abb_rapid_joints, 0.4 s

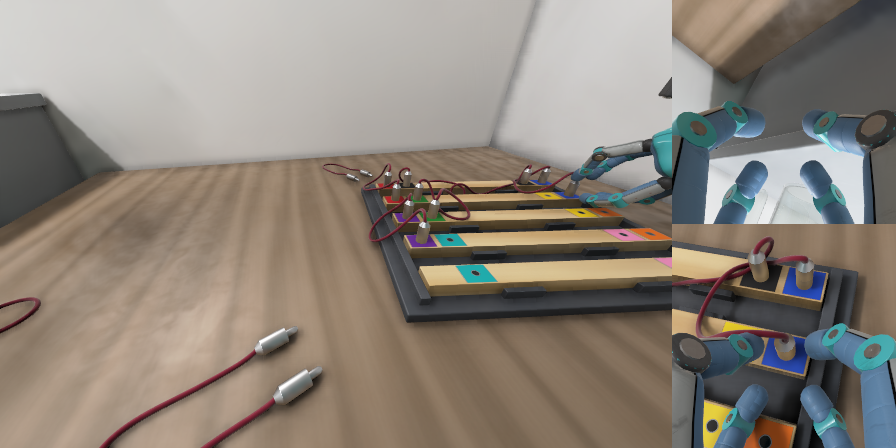R joints 5 58 2 114 59 -58 143, 494 -421 55, 69 23 -68, -30 -77 -56, 36, tips 0 -25 123, 25 0 123, 0 24 123, -23 0 123. L joints 124 102 -120 123 -107 65 -118, 464 459 212, 52 23 -82, -81 -16 -56, 34, tips 0 24 123, 24 0 123, 0 -24 123, -24 0 123. Torso joints 366. Base. Head -3 32. Camera 167 -5 199, 85 -4 -52, -5 -100 0
T_ROB_R: MoveAbsJ [4.9,58.0,2.0,113.6,59.0,-58.5,143.4], vmax, fine, tool0;
T_ROB_R: g_MoveTo 35.5;
T_ROB_R: Set_thumb [0.0,-24.7,123.2];
T_ROB_R: Set_index [25.3,0.0,123.3];
T_ROB_R: Set_middle [0.0,24.2,123.2];
T_ROB_R: Set_ring [-23.3,0.0,122.8];
T_ROB_L: MoveAbsJ [124.0,101.6,-119.8,123.5,-107.2,64.6,-117.6], vmax, fine, tool0;
T_ROB_L: g_MoveTo 34.1;
T_ROB_L: Set_thumb [0.0,23.8,123.2];
T_ROB_L: Set_index [24.0,0.0,123.4];
T_ROB_L: Set_middle [0.0,-23.7,123.1];
T_ROB_L: Set_ring [-23.6,0.0,123.2];
Set_torso [365.9];
Set_base [0.0,0.0,0.0];
Set_head [-3.0,31.5];

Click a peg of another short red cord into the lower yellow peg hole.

T_ROB_R: MoveAbsJ [12.9,68.9,-1.3,120.7,60.9,-74.1,149.4], vmax, fine, tool0;
T_ROB_R: g_MoveTo 34.2;
T_ROB_R: Set_thumb [0.0,-24.3,123.1];
T_ROB_R: Set_index [25.0,0.0,123.4];
T_ROB_R: Set_middle [0.0,24.0,123.2];
T_ROB_R: Set_ring [-23.8,0.0,123.0];
T_ROB_L: MoveAbsJ [123.9,101.5,-119.9,123.4,-107.3,64.4,-117.5], vmax, fine, tool0;
T_ROB_L: g_MoveTo 34.7;
T_ROB_L: Set_thumb [0.0,24.2,123.0];
T_ROB_L: Set_index [24.0,0.0,123.6];
T_ROB_L: Set_middle [0.0,-23.4,123.4];
T_ROB_L: Set_ring [-24.2,0.0,123.9];
